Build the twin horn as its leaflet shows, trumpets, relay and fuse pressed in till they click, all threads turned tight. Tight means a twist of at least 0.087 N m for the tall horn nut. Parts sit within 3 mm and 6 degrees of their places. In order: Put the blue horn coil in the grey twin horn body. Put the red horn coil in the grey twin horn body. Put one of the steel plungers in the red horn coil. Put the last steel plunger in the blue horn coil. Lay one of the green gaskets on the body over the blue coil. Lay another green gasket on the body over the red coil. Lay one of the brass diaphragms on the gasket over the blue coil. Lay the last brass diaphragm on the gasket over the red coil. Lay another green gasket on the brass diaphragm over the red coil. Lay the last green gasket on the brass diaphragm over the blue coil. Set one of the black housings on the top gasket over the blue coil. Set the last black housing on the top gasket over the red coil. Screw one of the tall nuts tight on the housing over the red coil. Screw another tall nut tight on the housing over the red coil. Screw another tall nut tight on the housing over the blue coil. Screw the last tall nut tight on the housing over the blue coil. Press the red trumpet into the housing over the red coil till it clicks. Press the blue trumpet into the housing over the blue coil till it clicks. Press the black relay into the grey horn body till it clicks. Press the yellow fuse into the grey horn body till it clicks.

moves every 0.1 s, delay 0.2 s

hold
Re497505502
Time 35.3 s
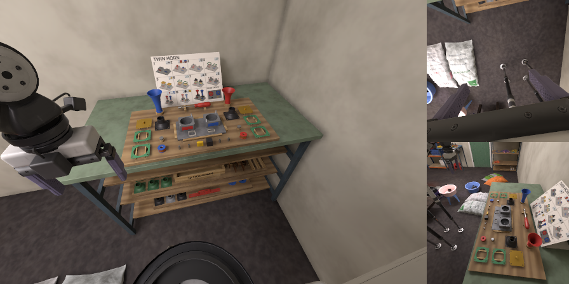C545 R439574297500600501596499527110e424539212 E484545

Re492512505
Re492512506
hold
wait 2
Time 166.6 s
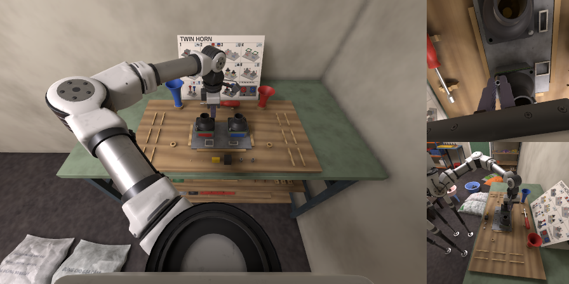C552 R503617379500600500503500400009e442548313 E500552

R500500500500558500500
R500500500500559500500
R500500501500559500500
R500500501500559500500
R500500501501559500500e497514501
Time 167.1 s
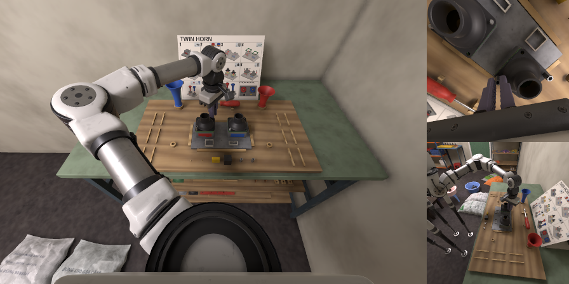C552 R503617379500600500432500427009e441552313 E500552

R500500501501558499500
R500500501500558499500
R500500501500559500500
R500500501501559500500
R500500501501559500500
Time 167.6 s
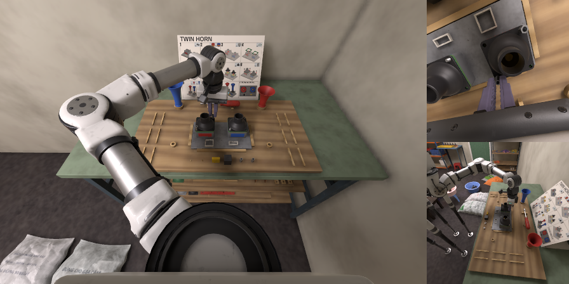C552 R503617379500600500404500526009e440558314 E500552

R500500501500559500500
R500500501500559500500
R500500501500559500500
R500500501500559500500
R500500501500558499500
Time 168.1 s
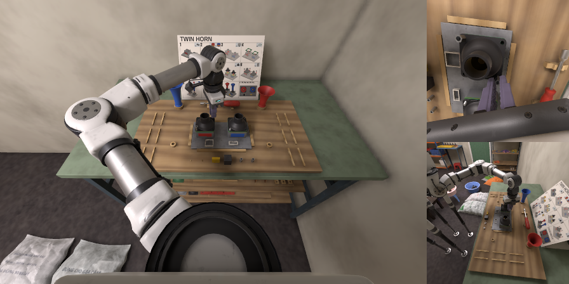C552 R503617379500600500479500598009e440562315 E500552

R500500500501558499500
R500500500501559500500
R500500500500559500500
R500500500500559500500
R500500500500559500500
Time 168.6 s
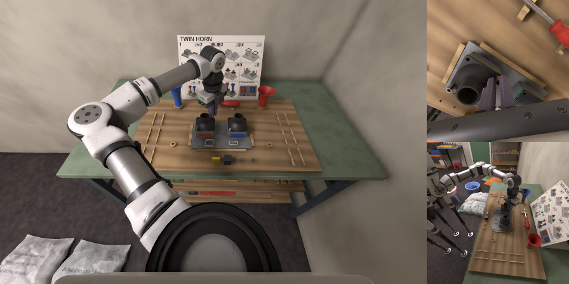C552 R503617379500600500584500555009e440565315 E500552

R500500500501559500500
R500500500501555500507
R499500500500534500500
R499500500500512500500
hold
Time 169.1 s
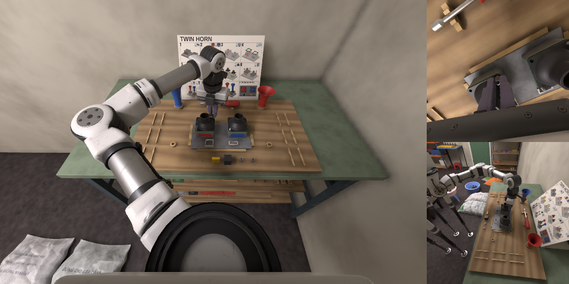C552 R503617379500600500593500463009e440566315 E500552

hold
hold
R501500500500496500500
R501498500500476500500
R500497500499454500500
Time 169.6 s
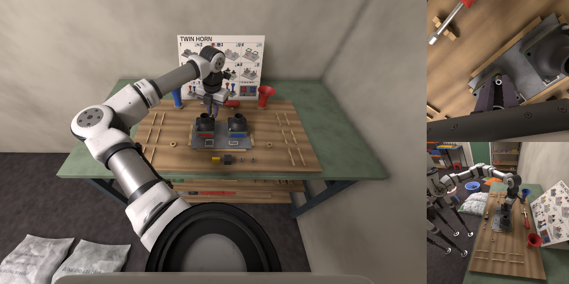C552 R502617379500600500588500453016e440567315 E500552

R500498500499444500500e501499501
R500499500500442500500
R500500500500441500500
R500500500500441500500
R500500500500441500500
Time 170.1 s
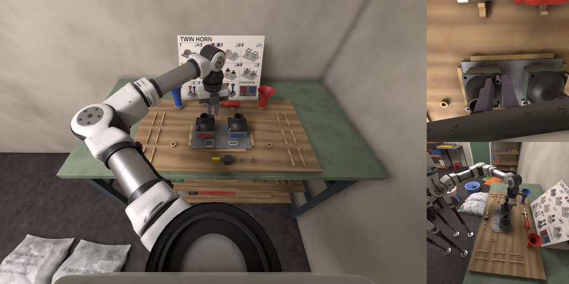C552 R503617379500600500596500528016e440566315 E500552

R500500500500441500500
R500500500499441500500
R500500500499441500500
R500500500500441500500
R500500500501441500500e499497498
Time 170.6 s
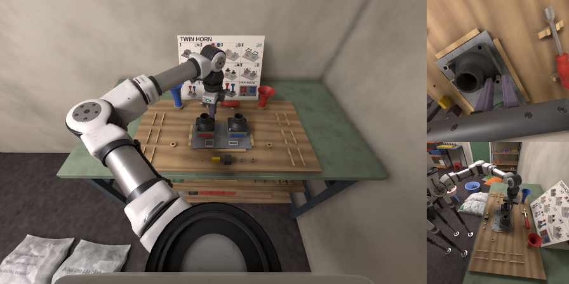C552 R503617379500600500519500598016e440562315 E500552

R500500500500442500500
R500500500500442500500
R500500500500441500500
R501500500500441500500
R500500500500441500500
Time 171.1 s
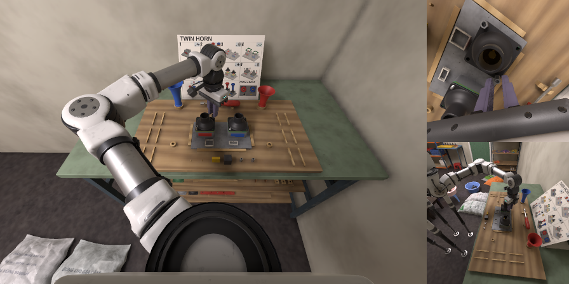C552 R502616379499600500415500553016e441558314 E500552

R500500500500441500500
R500500500500441500500
R500500500500441500500e501493499
R500500500500441500500
R500500500500442500500
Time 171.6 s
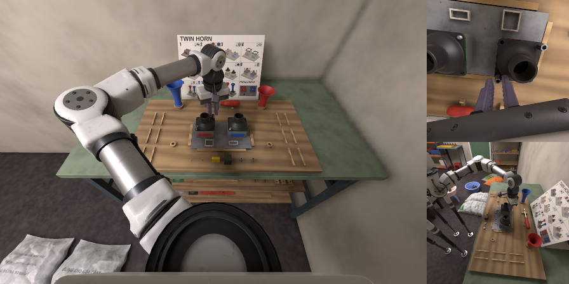C552 R502616379500600500409500459016e441553314 E500552

R501501500500442500500
R501502500500445500491
R500501500500465500500
R500501499500487500500
hold
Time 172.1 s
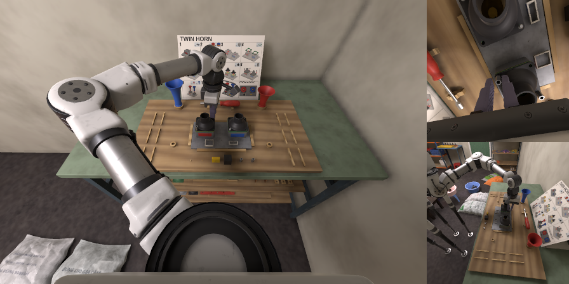C552 R503617380500600500492500400016e443548313 E500552

hold
hold
R500501500500500500497
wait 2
R499501500500525500500
R499501500500549500500
R499501500500558500500e496516502
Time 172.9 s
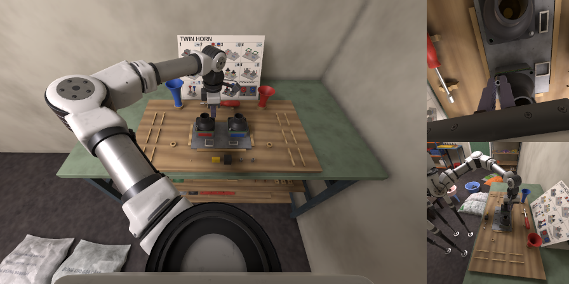C552 R503617379500600500504500400009e443548313 E500552

R499501501500559500500
R499501501500559500500
R500501501500559500500
R500501501501559500500
R500501501501559500500
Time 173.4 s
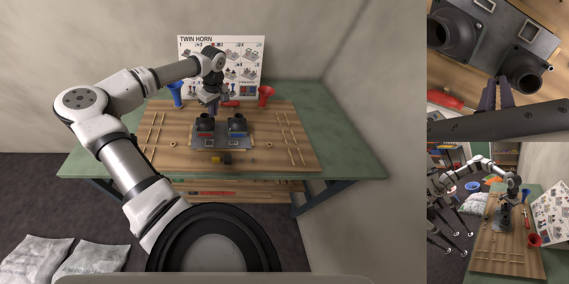C552 R503617379500600500412500452009e441555314 E500552

R500501501500559500500
R500500501500559500500
R500500501500559499500
R500500501500559499500
R500500501501559500500
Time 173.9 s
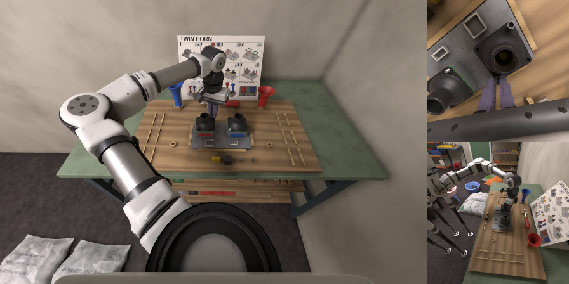C552 R502617379500600500417500556009e440559314 E500552

R501500501501559500500
R501500501500559500500
R501500501500559500500
R501500500500559499500
R501500500500559499500
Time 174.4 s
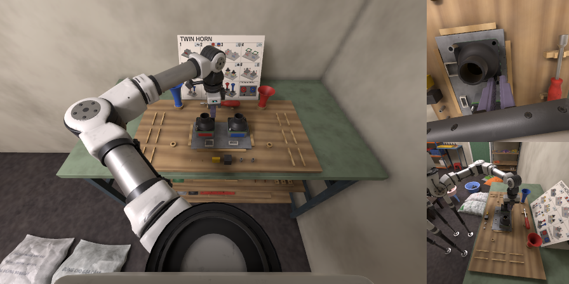C552 R502617379499600500501500600009e440562315 E500552

R500500500500559500500
R500500500500559500500
R500500500500559500500
R500500500500559500500
R500500500500559500500
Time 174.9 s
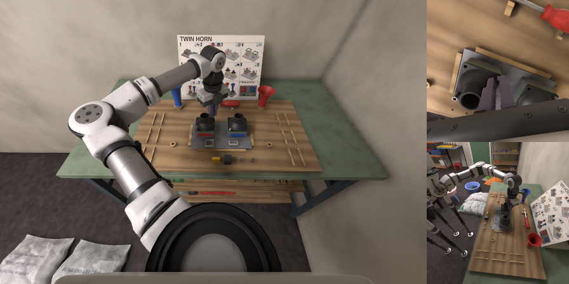C552 R502617379500600500589500545009e440564315 E500552

R500500500500554500507
R499500500500534500500
R499500500500513500500
hold
R500500499500496500500
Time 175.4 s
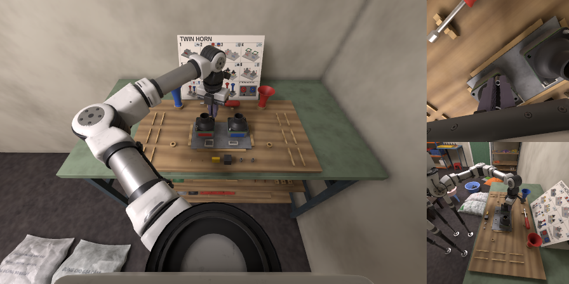C552 R503617380500600500589500454010e440566315 E500552

R500499499500475500500
R500498500500454500500e500500500
R500498500500443500500
R501499500500441500500
R500500500500441500500
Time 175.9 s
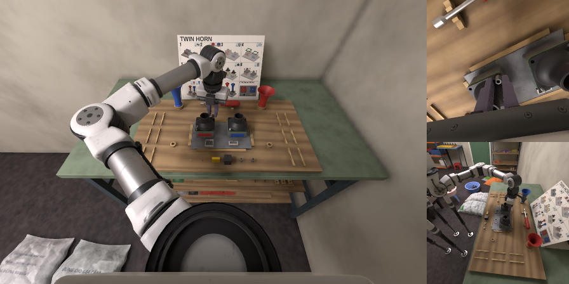C552 R502617379500600500599500485016e440566315 E500552

R500500500500441500500
R500500500500441500500
R500500500500442500500
R500500500500442500500
R500500500500441499500
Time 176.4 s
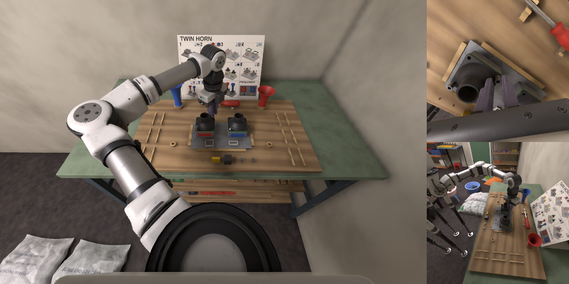C552 R503616379500600500559500581016e440563315 E500552

R501500500500441499500e500499500
R500500500500441500500
R500500500500441500500
R500500500500441500500
R500500500500441500500
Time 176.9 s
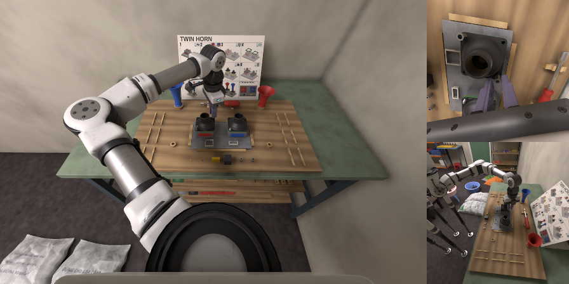C552 R503617379500600500446500584016e440560314 E500552

R501500500500441500500
R500500500500442500500
R500500500500442500500
R500500500500441500500
R500500500500441500500e501493499
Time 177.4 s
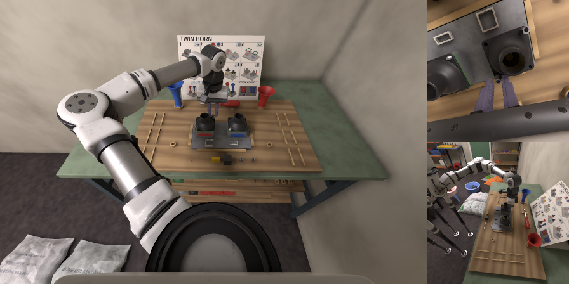C552 R503617379500600500400500491016e441555314 E500552

R500500500500441500500
R500500500500441500500
R501501500500441500500
R501502500500445499491
R500501500500466500500
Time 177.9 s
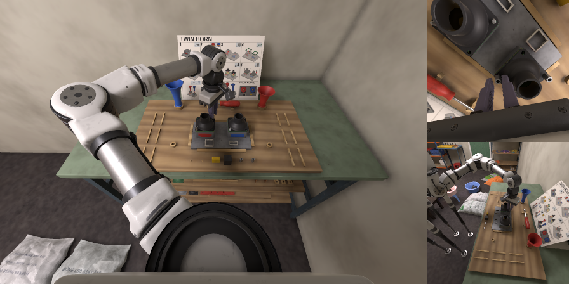C552 R502617379500600500452500412016e442551313 E500552

R499501500499487500500
R500501500
hold
hold
R500501500500501500497
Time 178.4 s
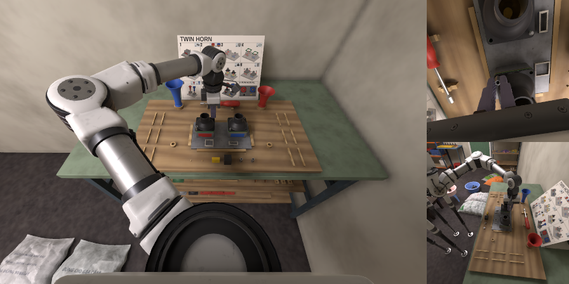C552 R503617379500600500503500400009e443548313 E500552

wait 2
R500501500501524500500
R500501500501548500500
R500501500500558500500
R500500501500559500500
R500500501500559500500
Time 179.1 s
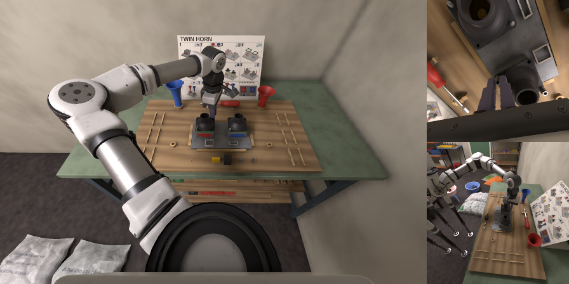C552 R503617379500600500459500409009e442550313 E500552

R500500501500559500500
R500500501501559500500
R500500501501559499500
R500500501500559499500
R500500501500559500500
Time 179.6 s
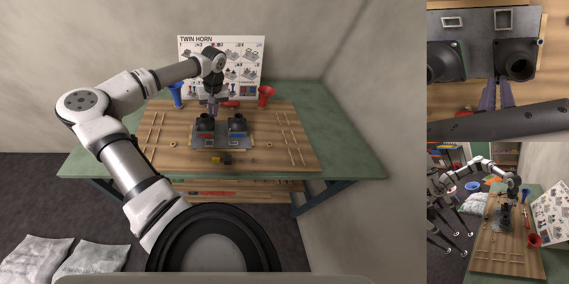C552 R503618379500600500400500494009e441555314 E500552

R500500501501559500500
R500500501501559500500e499511501
R500500501500559500500
R500500501500558500500
R500500501500558500500
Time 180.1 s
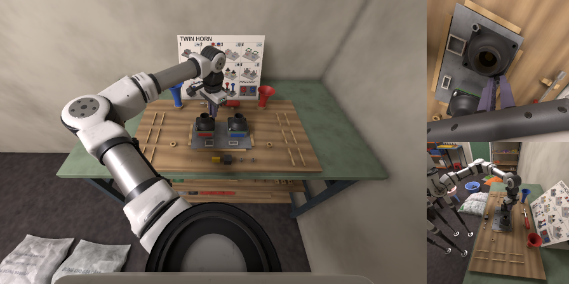C552 R502617379500600500449500586009e440559314 E500552

R500500501500559500500
R500500501500559499500
R500500500500559499500
R500500500501559500500
R500500500501559500500
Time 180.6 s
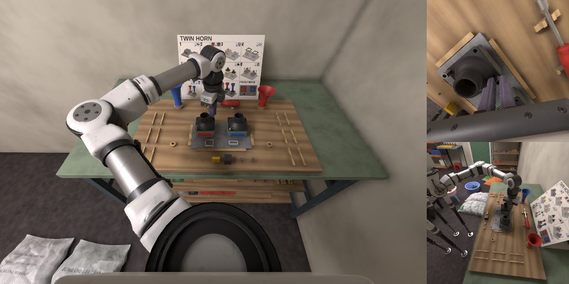C552 R502617379500600500552500585009e440563315 E500552

R500500500500558500500
R500500500500558500500
R500500500500559500500
R500500500500555500507
R499500500500535500500
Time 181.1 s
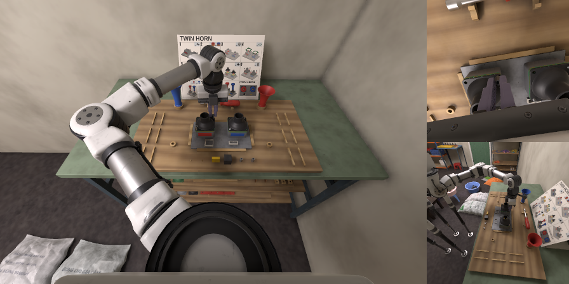C552 R503617379500600500598500482009e440566315 E500552

hold
R499500500
hold
hold
R501500500500496500500
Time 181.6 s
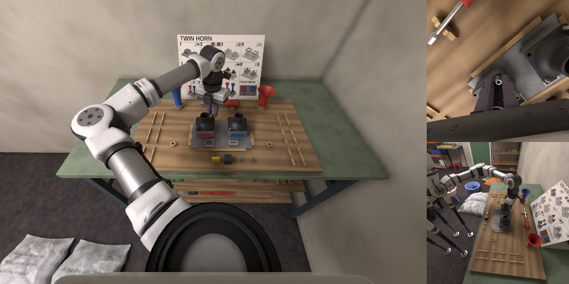C552 R502617379500600500588500453016e440566315 E500552

R500499500500476500500
R500498500500454500500
R500498500500443500500
R500499500500442500500e500498500
R500500500500441500500
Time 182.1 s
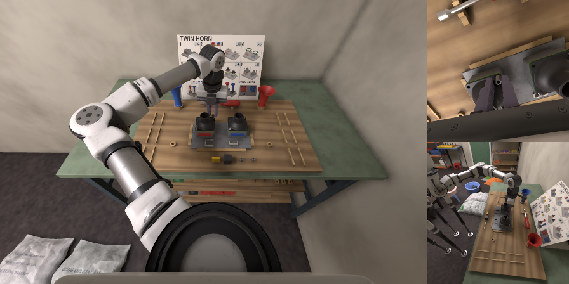C552 R503617379500600500600500497016e440565315 E500552

R500500500500441500500
R500500500500441500500
R500500500499441500500
R500500500499441500500
R501499500500442500500
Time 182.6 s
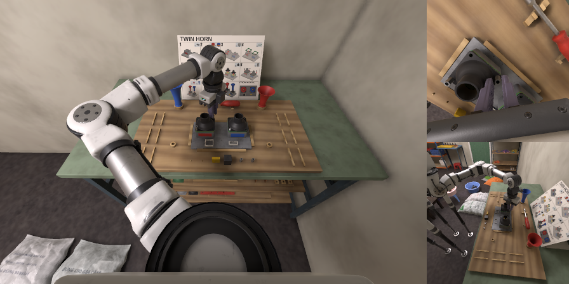C552 R502617379500600500539500592016e440562315 E500552

R501500499501442500500
R500500499500441500500
R499500500500441499500e500496499
R500500501500441500500
R500500500500441500500
